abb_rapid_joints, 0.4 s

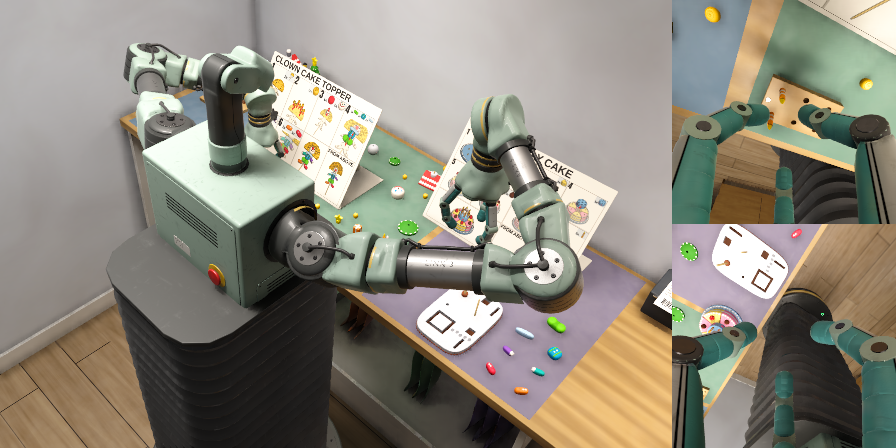R joints 131 67 -98 124 -110 134 7, 331 -328 1172, 0 0 -100, -100 -5 0, 53, tips 0 -35 147, 30 17 147, -30 18 146. L joints 81 69 -100 114 -127 89 -15, 404 369 868, 0 0 -100, 81 -59 0, 58, tips 0 23 146, 20 -11 146, -56 -33 147. Torso joints 387. Base. Camera -528 -752 2018, 54 49 -68, 70 -72 4
T_ROB_R: MoveAbsJ [131.0,67.3,-97.8,123.7,-109.6,133.9,7.1], vmax, fine, tool0;
T_ROB_R: g_MoveTo 53.4;
T_ROB_R: Set_thumb [0.0,-34.7,146.6];
T_ROB_R: Set_index [30.2,17.0,147.0];
T_ROB_R: Set_middle [-29.9,17.7,146.4];
T_ROB_L: MoveAbsJ [81.4,68.6,-99.8,114.2,-126.6,89.3,-15.1], vmax, fine, tool0;
T_ROB_L: g_MoveTo 58.0;
T_ROB_L: Set_thumb [0.0,22.7,146.3];
T_ROB_L: Set_index [20.1,-11.4,146.3];
T_ROB_L: Set_middle [-56.5,-32.6,146.6];
Set_torso [387.1];
Set_base [0.0,0.0,0.0];

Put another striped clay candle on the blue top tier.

T_ROB_R: g_MoveTo 53.1;
T_ROB_R: Set_thumb [0.0,-34.5,146.6];
T_ROB_R: Set_index [30.3,17.0,147.0];
T_ROB_R: Set_middle [-30.1,17.9,146.4];
T_ROB_L: MoveAbsJ [76.4,67.2,-100.3,111.6,-128.0,83.9,-13.1], vmax, fine, tool0;
T_ROB_L: g_MoveTo 58.5;
T_ROB_L: Set_thumb [0.0,22.6,146.4];
T_ROB_L: Set_index [19.8,-11.2,146.8];
T_ROB_L: Set_middle [-56.4,-32.5,146.7];
Set_base [0.0,-0.1,0.0];
